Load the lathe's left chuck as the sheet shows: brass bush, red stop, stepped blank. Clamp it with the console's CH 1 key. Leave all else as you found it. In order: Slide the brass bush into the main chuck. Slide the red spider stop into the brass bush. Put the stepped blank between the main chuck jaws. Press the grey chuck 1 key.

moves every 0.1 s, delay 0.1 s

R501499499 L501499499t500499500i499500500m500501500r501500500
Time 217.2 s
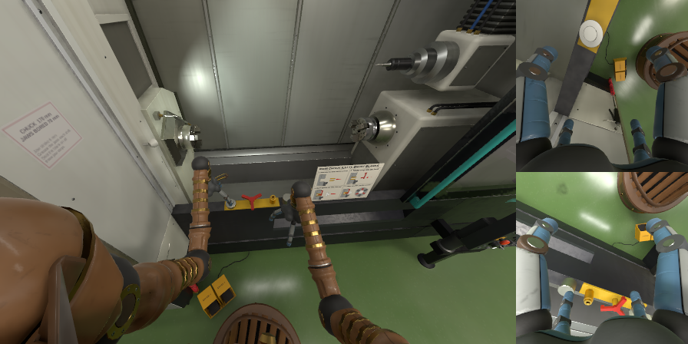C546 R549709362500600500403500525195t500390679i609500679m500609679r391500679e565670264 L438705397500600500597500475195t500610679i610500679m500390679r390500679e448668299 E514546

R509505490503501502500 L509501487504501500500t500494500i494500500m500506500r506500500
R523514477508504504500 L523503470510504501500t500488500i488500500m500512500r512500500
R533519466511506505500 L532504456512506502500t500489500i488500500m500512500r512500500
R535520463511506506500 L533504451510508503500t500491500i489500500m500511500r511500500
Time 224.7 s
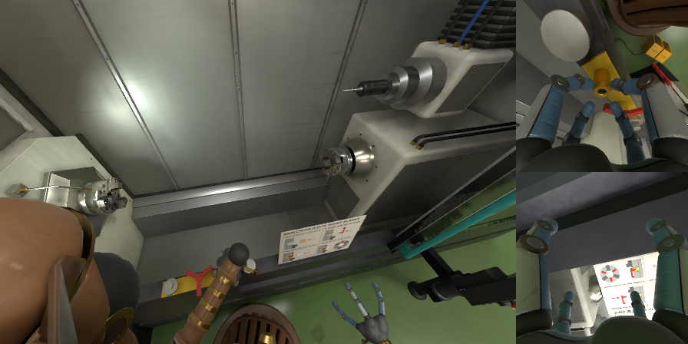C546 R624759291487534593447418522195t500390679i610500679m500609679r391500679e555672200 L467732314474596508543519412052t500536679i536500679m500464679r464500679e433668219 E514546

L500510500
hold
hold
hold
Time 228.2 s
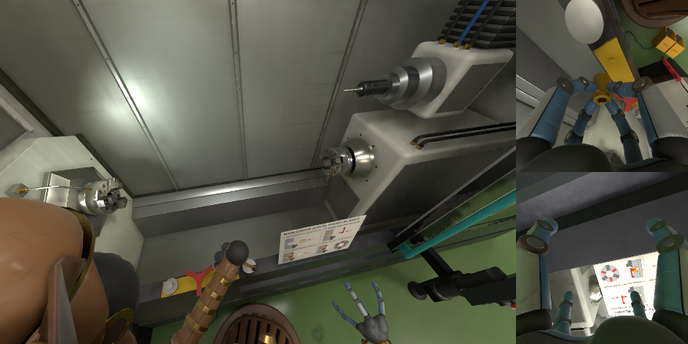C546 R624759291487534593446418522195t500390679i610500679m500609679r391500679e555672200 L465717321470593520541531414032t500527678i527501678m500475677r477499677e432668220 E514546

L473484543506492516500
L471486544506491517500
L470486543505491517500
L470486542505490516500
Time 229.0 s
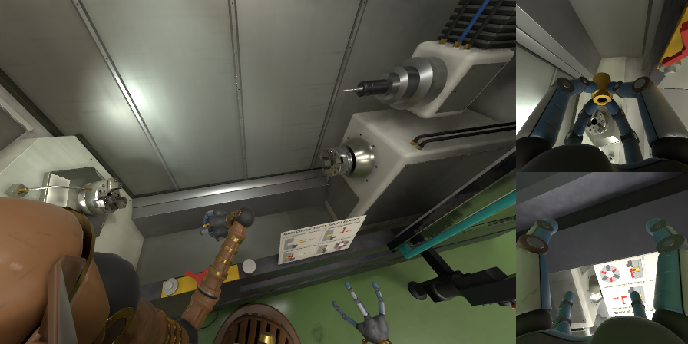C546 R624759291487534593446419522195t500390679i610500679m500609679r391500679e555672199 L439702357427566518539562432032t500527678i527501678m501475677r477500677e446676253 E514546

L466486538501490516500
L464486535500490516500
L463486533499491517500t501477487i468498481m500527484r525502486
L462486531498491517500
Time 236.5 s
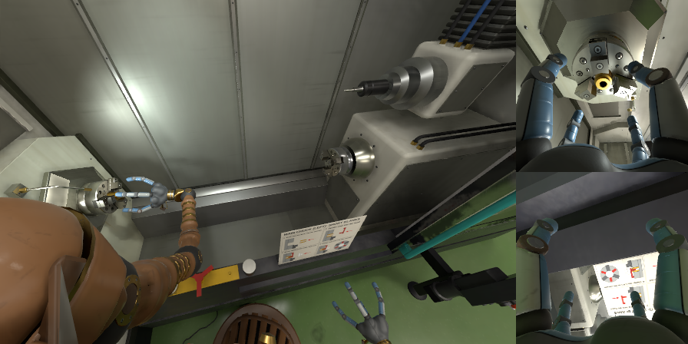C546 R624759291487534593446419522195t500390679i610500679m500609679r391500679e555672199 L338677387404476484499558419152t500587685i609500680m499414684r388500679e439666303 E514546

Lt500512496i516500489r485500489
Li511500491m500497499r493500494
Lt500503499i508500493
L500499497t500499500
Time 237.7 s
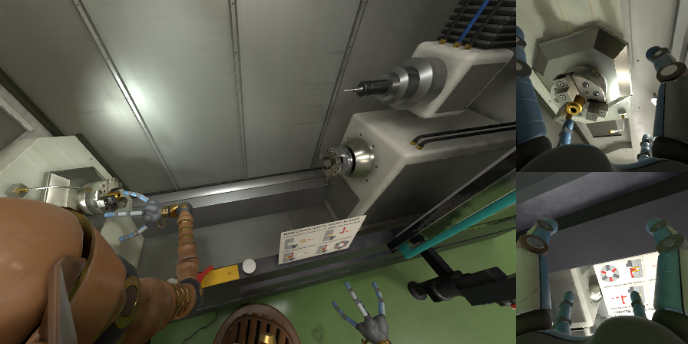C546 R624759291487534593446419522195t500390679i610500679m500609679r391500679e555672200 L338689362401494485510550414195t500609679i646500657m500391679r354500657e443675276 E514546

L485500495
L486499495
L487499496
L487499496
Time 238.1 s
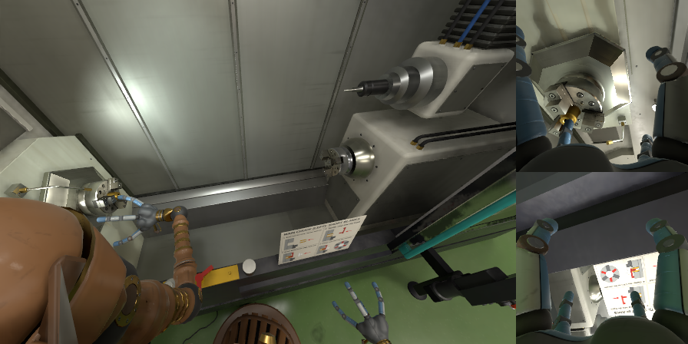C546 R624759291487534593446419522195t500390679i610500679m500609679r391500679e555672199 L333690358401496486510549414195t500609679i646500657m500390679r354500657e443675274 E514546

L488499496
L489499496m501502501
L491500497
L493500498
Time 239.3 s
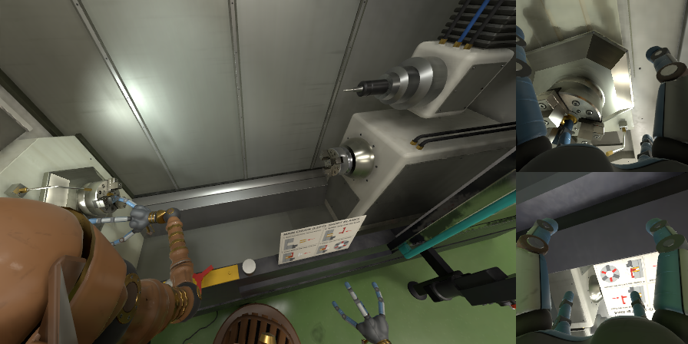C546 R624759291487534593446418522195t500390679i610500679m500609679r391500679e555672199 L325689357401495487508549413195t500609679i646500657m500389678r354500657e442675275 E514546

L538500508t500498500
L552500512500498497500t500492500m500507500
L556500513500497495500t500488500m499510499
L555502515500496491500t500489500
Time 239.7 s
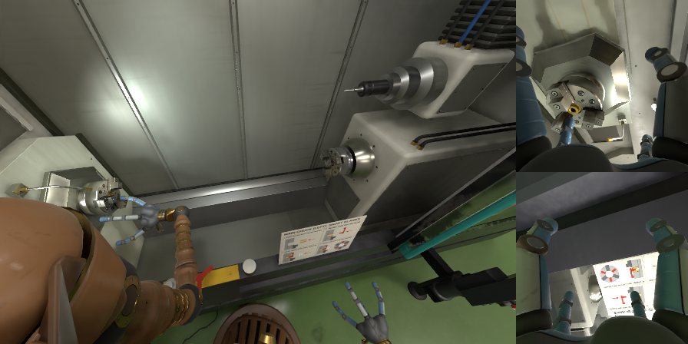C546 R625759291487534593446419522195t500390679i610500679m500609679r391500679e556672199 L339690360401497486511549413191t500606679i646500657m501395680r354500657e444675273 E514546

L552504516500495486500t500492500m500509499
L551506515501494483500t500494500m500510499
L551507513501495482500t500495500m500511500
L552508505502498481500t500494500m500511500
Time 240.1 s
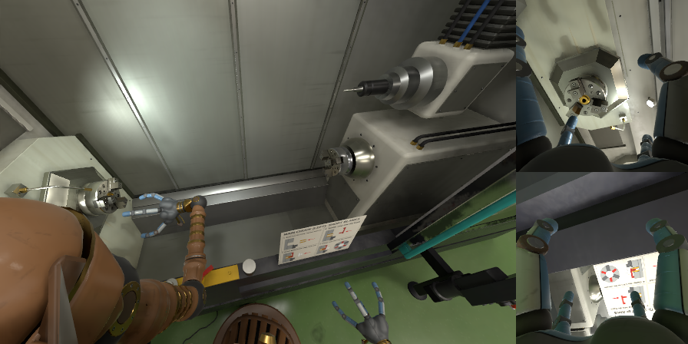C546 R624759291487534593446419522195t500390679i610500679m500609679r391500679e555672199 L362693366403515480524546415165t500593679i646500657m500408679r354500657e446675277 E514546

L553509497503500481500t500493500m500512500
L552509486504503482500t500493500m500512500
L550510478505505483500t500492500m500512500
L545510470505507483500t500492500m500512500
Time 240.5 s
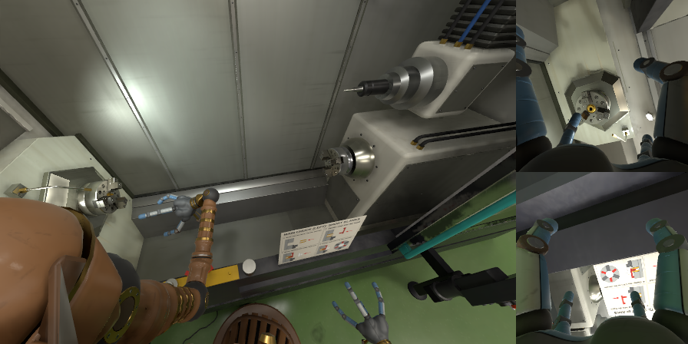C546 R624759291487534593446419522195t500390679i610500679m500609679r391500679e555672199 L385698365411541483535541416143t500585679i646500657m500422679r354500657e448675273 E514546

L541511464504509484500t500492500m500505500
L537511458503511485500t500492500m500505500
L532510455503511485500t500492500m500504500
L529510454502511485500t500491500
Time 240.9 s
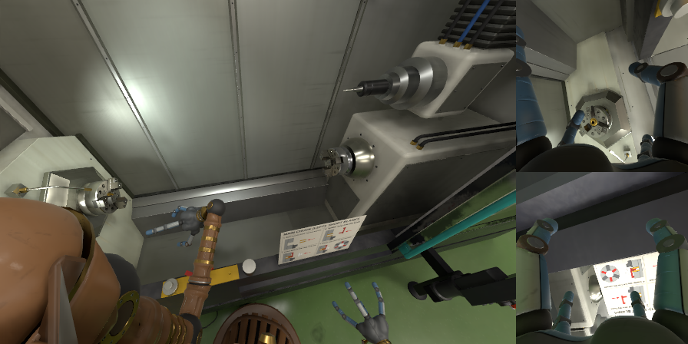C546 R624759291487534593446418522195t500390679i610500679m500609679r391500679e555672199 L403703351421562498532538413124t500575679i646500657m500431679r354500657e446676250 E514546

L526510453501511485500t500497499i499500501m500507499r501500501
L523509453499511484500t500499500i501500500m500501500
L519509454498510483500t500499500m500501500
L517508457498508482500t500491500i497500503m500509499r503500503
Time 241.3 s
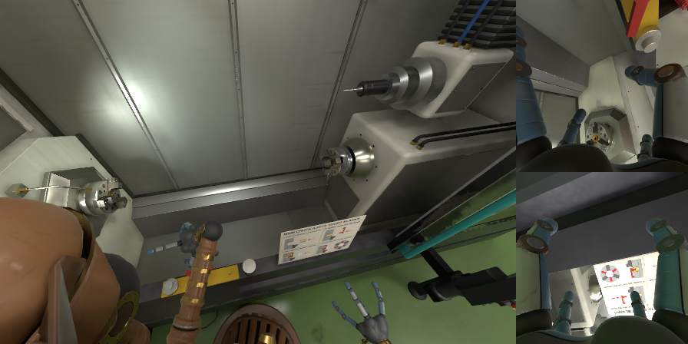C546 R624759291487534593447418522195t500390679i610500679m500609679r391500679e555672200 L416708332438578511525533409111t500569678i646500657m500437678r354500658e443670222 E514546

L515508459497507482500t500499500i499500501m500499500r500499500
L513508462496506482500t500499500r499500499
L511507465496505481500i501500499r499500499e496479465
L512509468496505481500r497500497e494480471
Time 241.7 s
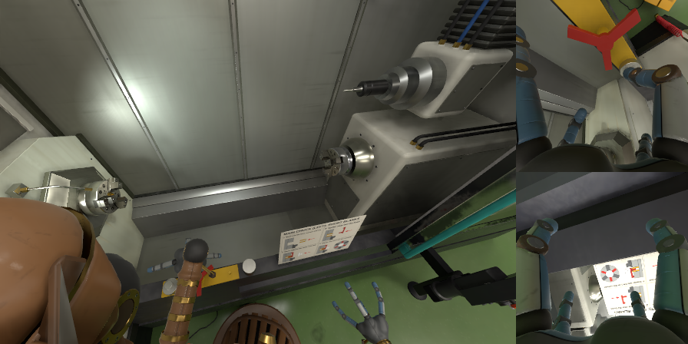C546 R624759292487534593446418522195t500390679i610500679m500609679r391500679e555672200 L423712314462592513522523405107t500565679i645500658m500438679r356500659e442660202 E514546

L513514470495504482500r497500497
L514522478495503484500m500499500
L514529487495502487500r497500497
L510522494497500492500
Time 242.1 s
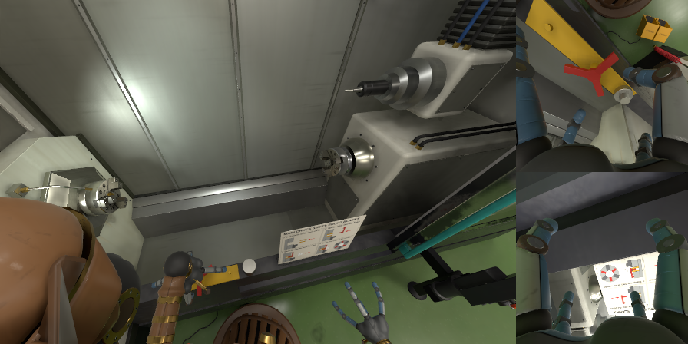C546 R624759292487534593446418522195t500390679i610500679m500609679r391500679e555672200 L430719302488599509521511403109t500565679i646500658m500436679r356500660e441653192 E514546

L504509499
hold
hold
L499508500499501499500
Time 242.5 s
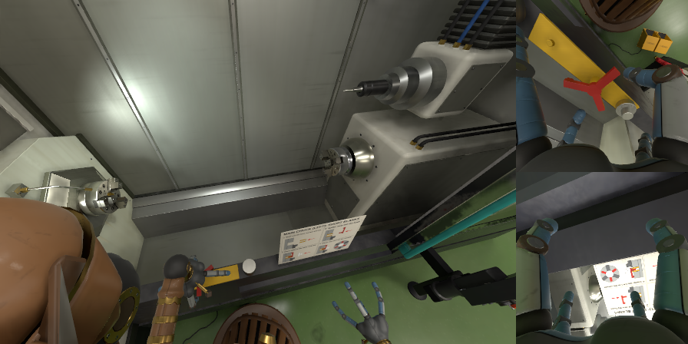C546 R624759291487534593446418522195t500390679i610500679m500609679r391500679e555672200 L433725300495600506522507403109t500565679i646500658m500436679r356500660e442653192 E514546

L499516500499501498500e490502503
L499519501e488501502
L499519501499500499500
L499519500499500498500
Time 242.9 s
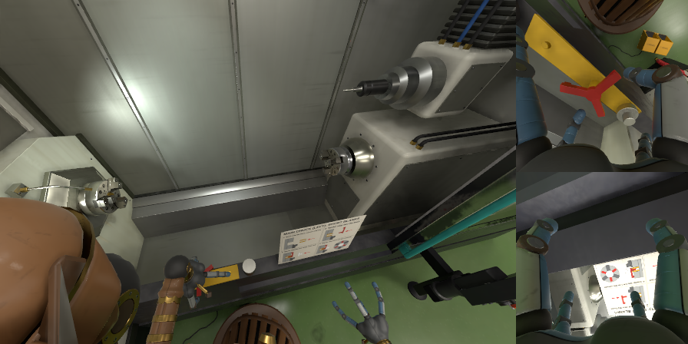C546 R624759291487534593447418522195t500390679i610500679m500609679r391500679e555672200 L433730300497600505521506402109t500565679i646500658m500436679r356500660e439654193 E514546

L499517500
L500510500500500499500
hold
hold
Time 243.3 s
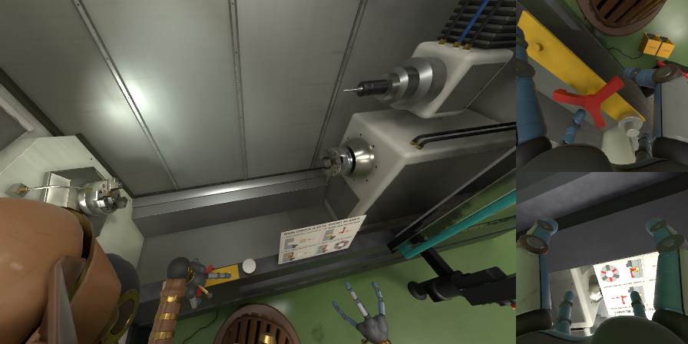C546 R624759291487534593446418522195t500390679i610500679m500609679r391500679e555672200 L433737300499600504521504402109t500565679i646500658m500436679r356500660e439655194 E514546

L499500500
L499501500t500497500m500503500r498500498
Lt500495500m500505500
Lt500495500
Lt500495500m500505500r497500497
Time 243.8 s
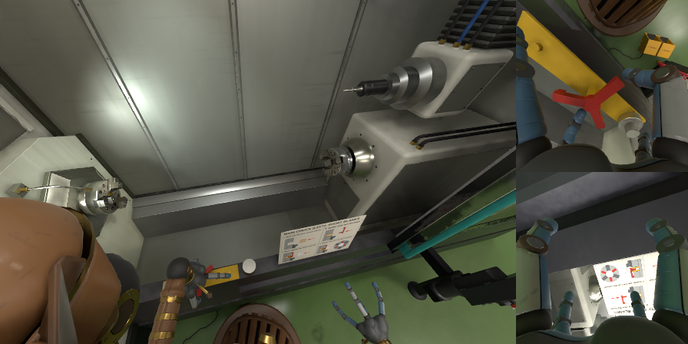C546 R624759291487534593446418522195t500390679i610500679m500609679r391500679e555672200 L433738300499600504521504402103t500561679i646500658m500439679r357500661e439655194 E514546

Lt500495500m500505500
Lt500495500m500505500
Lt500495500m500505500
Lt500501500m500505500
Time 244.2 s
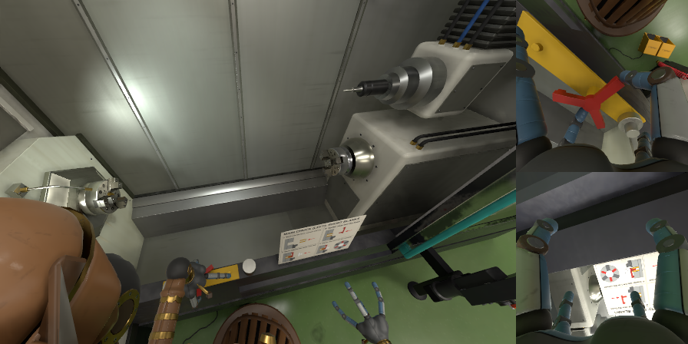C546 R624759291487534593446418522195t500390679i610500679m500609679r391500679e555672200 L433738300499600504521504402092t500556679i646500658m500444679r358500661e439655194 E514546

Lt500495499i499500501m500507499
L500500500t500486496i495500505m500519495r499500499
Lt500476492i493500506m500531489r503500503
Lt500475491i492500506m500534487r507500505
Lt500475492i491500507m500535487r508500506
Li494500504r508500505
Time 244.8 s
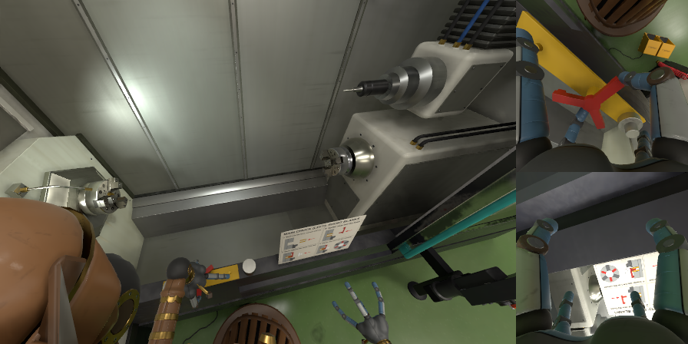C546 R624759291487534593446418522195t500390679i610500679m500609679r391500679e555672200 L433738300499600504521504402088t500554678i637500665m500446679r362500665e439655194 E514546

Li497500502r508500505
Lr508500505
Li502500499r508500505
L500498500r508500504
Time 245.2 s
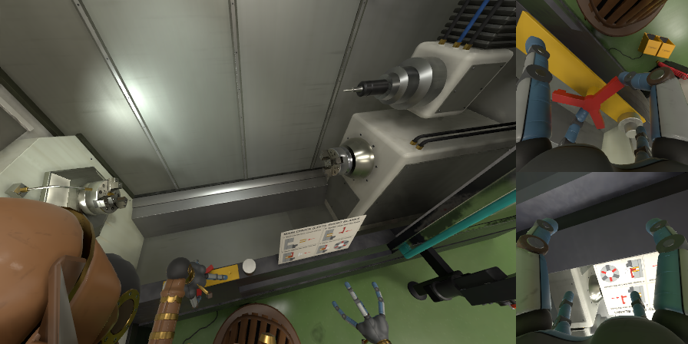C546 R624759291487534593446418522195t500390679i610500679m500609679r391500679e555672200 L433738300499600504521504402088t500554678i627500672m500446679r372500671e439655194 E514546

L500491500
L499484500
L499480500r504500502
L499479500501500500500
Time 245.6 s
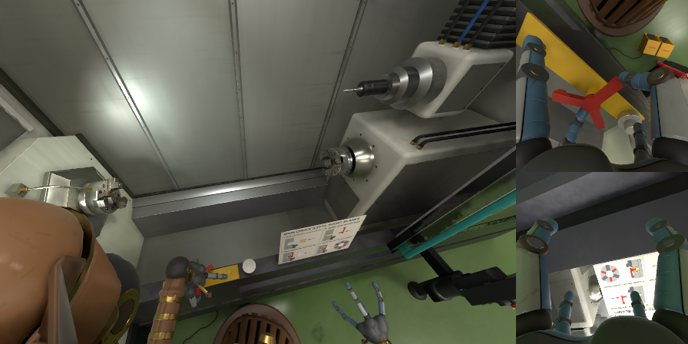C546 R624759291487534593446418522195t500390679i610500679m500609679r391500679e555672200 L433734300499600504521504402088t500553678i629500671m500446679r380500675e439654194 E514546

L498476502502499502500
L496472504503498504500
L490469508506495508500
L484468514508493513500
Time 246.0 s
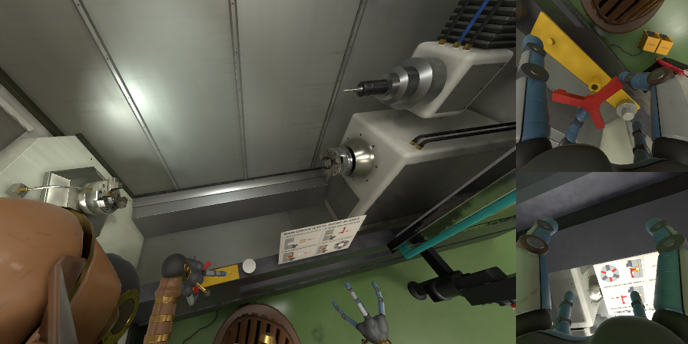C546 R624759291487534593446418522195t500390679i610500679m500609679r391500679e555672200 L432724301496600507522507403088t500553678i629500671m500446679r383500677e439653192 E514546

L479473520507493516500
L475480525506493517500
L473484528505493517500
L472485530504493518500
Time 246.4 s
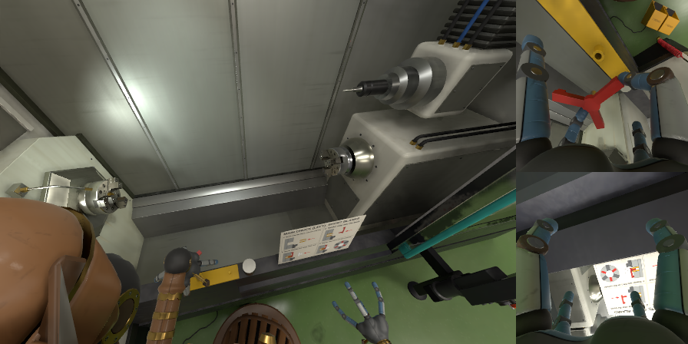C546 R624759292487534593446418522195t500390679i610500679m500609679r391500679e555672200 L422712309473595516529523407088t500554678i630500671m500446679r384500677e440655195 E514546

L471486532504494518500
L471486534503493518500
L470486535503492518500
L470485537502492518500
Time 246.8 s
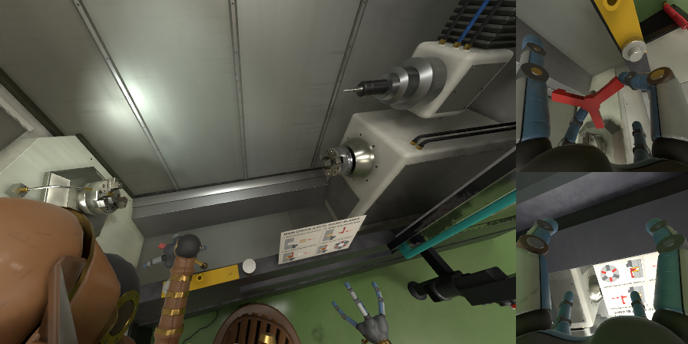C546 R624759291487534593446419522195t500390679i610500679m500609679r391500679e555672200 L408705323448584516531536412088t500554678i630500671m501446679r384500677e440664209 E514546

L469485537501492518500
L468485539501493519500
L467485539501492519500
L467485539500492518500
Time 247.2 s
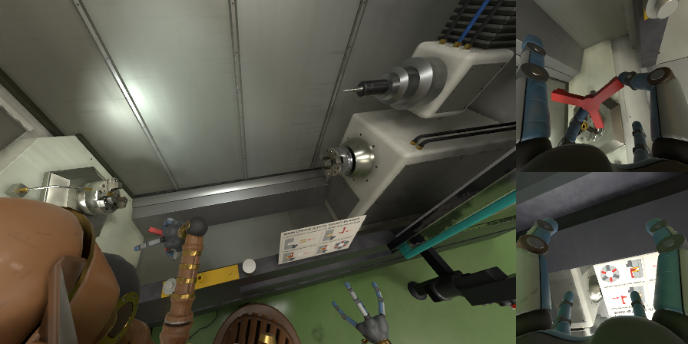C546 R624759291487534593446419522195t500390679i610500679m500609679r391500679e555672200 L394698339426567510530546416088t500554678i630500671m501446679r384500677e442672230 E514546

L467485540499493518500
L466485540498493518500i499500500m497535487r501500500
L466486539498493518500
L466486538497494518500
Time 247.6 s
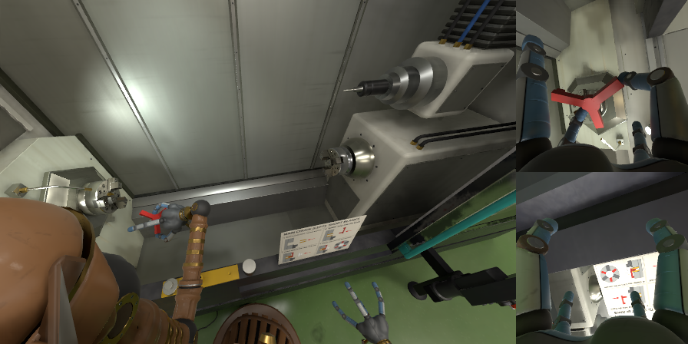C546 R624759291487534593446419522195t500390679i610500679m500609679r391500679e555672199 L378691356411545499527551419088t500554678i629500671m502446679r384500677e445676254 E514546

L466485537496495518500i495500503
L466485535495495518500i493500504
L467486533495496517500
L467487530494497516500
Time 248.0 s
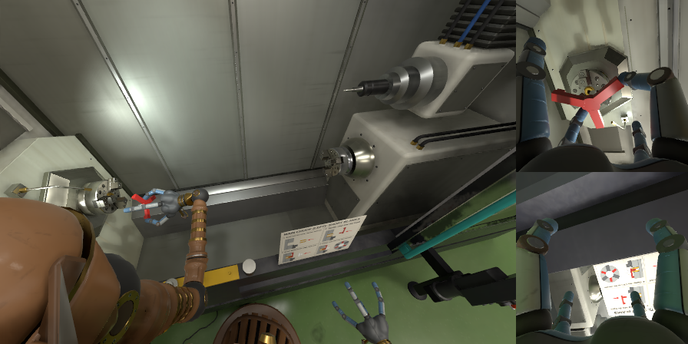C546 R624759291487534593446419522195t500390679i610500679m500609679r391500679e555672199 L363684372403519487521553418088t500554678i625500673m501446679r385500677e448674278 E514546

L463489521495498514500i497500501
L459492510496499510500
L459496500
L464498494i497500501
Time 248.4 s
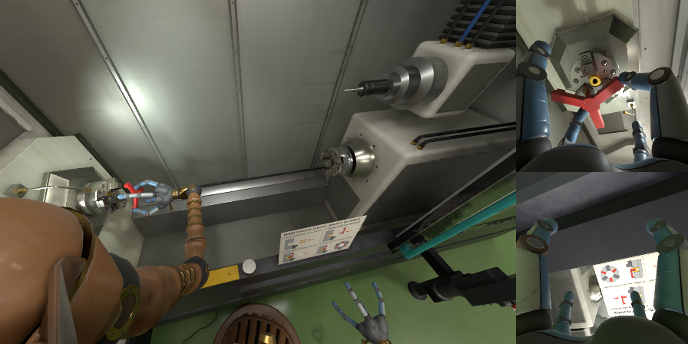C546 R624759291487534593446419522195t500390679i610500679m500609679r391500679e555671199 L347678381402497481515550414088t500554678i619500676m501446679r385500677e445670294 E514546

L478499493
hold
hold
hold
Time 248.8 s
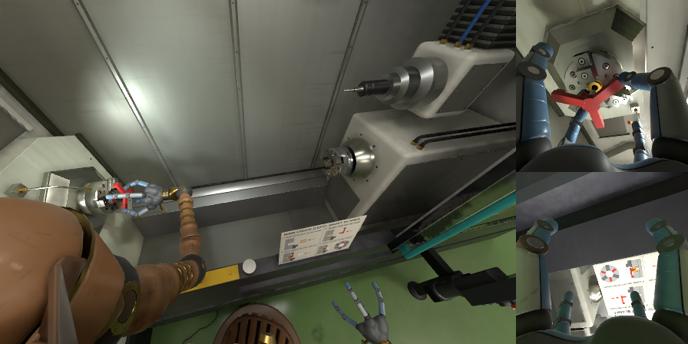C546 R625758291487534593446419522195t500390679i610500679m500609679r391500679e555672199 L337678380402496482514549414088t500554678i617500676m501446679r385500677e443670296 E514546

Li499500501m496536486
hold
hold
L500498498
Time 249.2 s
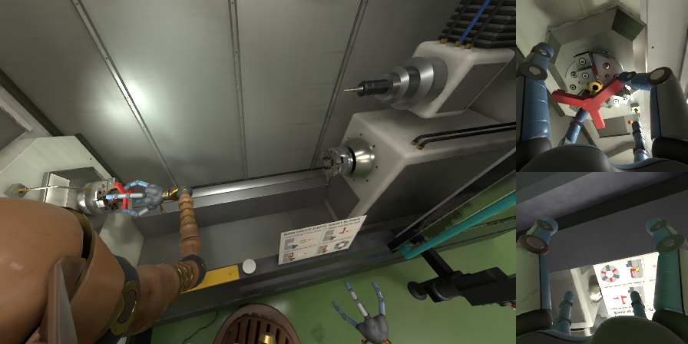C546 R624758291487534593446419522195t500390679i610500679m500609679r391500679e555672199 L337678380402497482514549414088t500554678i616500677m500446678r385500677e443670295 E514546

Lm499535487
hold
L501499498500500501500
hold
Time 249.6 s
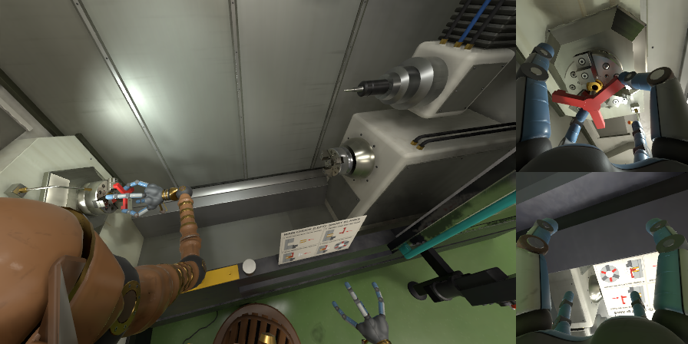C546 R624758291487534593446419522195t500390679i610500679m500609679r391500679e555672199 L337678380402497482514549414088t500554678i616500677m500446678r385500677e443670295 E514546

L498499498
L493499497501500501500
L490499496
L490499496501500501500
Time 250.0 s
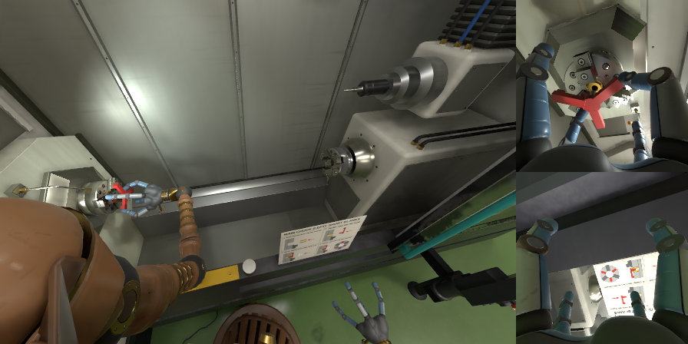C546 R624758291487534593446419522195t500390679i610500679m500609679r391500679e555672199 L336678379402495482513550414088t500554678i616500677m500446678r385500677e443670295 E514546

L491499497
L493499497
L494498497
L495498496500501501500
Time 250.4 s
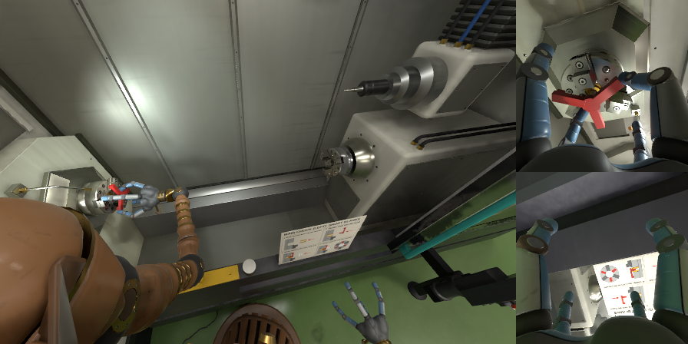C546 R625758291487534593446419522195t500390679i610500679m500609679r391500679e555672199 L332678378402495482513550414088t500554678i616500677m500446678r385500677e442669296 E514546

L495499496500502501500
L495500496500503501500
L495499496500503502500
L495499496500503502500
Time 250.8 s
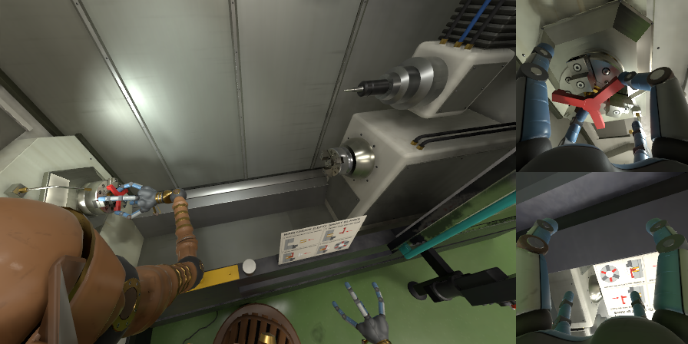C546 R625758291487534593446419522195t500390679i610500679m500609679r391500679e555672199 L329678377401494485510550414088t500554678i616500677m500446678r385500677e441670294 E514546

L496499497
hold
hold
L500499498500500500500t500482495m498527491
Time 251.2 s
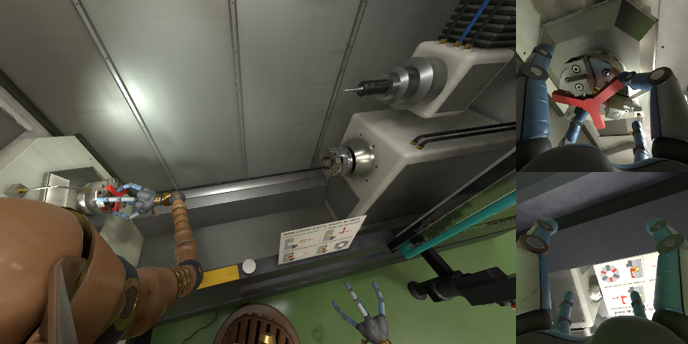C546 R624759291487534593446419522195t500390679i610500679m500609679r391500679e555672199 L328679377401492488506550414088t500554678i616500677m500446678r385500677e441671292 E514546

L501499499t500494499m499509498
Lt500501500m500500501
Lt500501500m500499500
Lt500501500m500498500
L500499498t500502500m500498500
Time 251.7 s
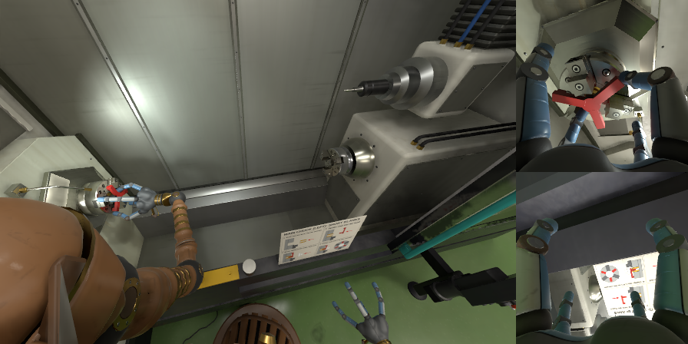C546 R624759291487534593446419522195t500390679i610500679m500609679r391500679e555672199 L328679377401491489506550413092t500556679i616500677m500445679r385500677e441671291 E514546

L501499498t500504500i506500497m500495500r494500497
Lt500504500i517500491m500494500r484500491
L502499499i521500487m499494500r483500491
L504499500i520500486m499494500r484500490
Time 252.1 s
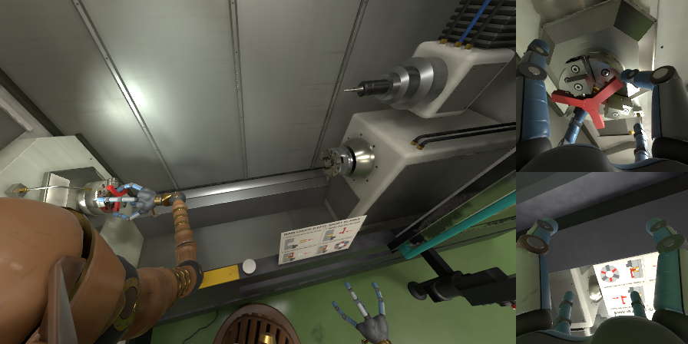C546 R624758291487534593446419522195t500390679i610500679m500609679r391500679e555672199 L328679377401492488506550413098t500560679i627500672m500442678r375500672e441671291 E514546

L507499501i512500491m499494500r486500490
L510499501i509500493m500495501r488500490
L511499501i505500495m500499501r491500493
L512499501i503500497m500502500
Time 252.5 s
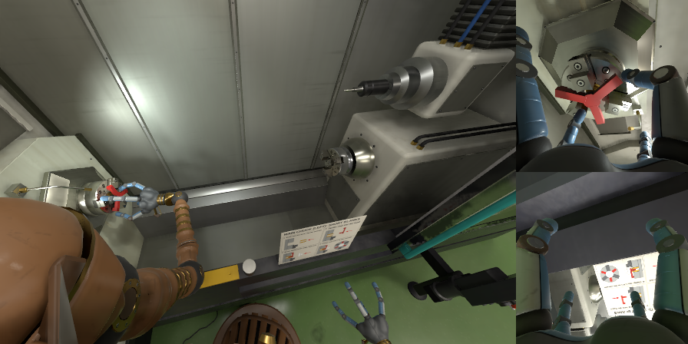C546 R624759291487534593446419522195t500390679i610500679m500609679r391500679e555672199 L332679378401492489506550413105t500561679i643500660m500436679r358500660e442671291 E514546

L518499502500499499500r497500498
L522500503500499498500
L515499503
L505499500m500501500
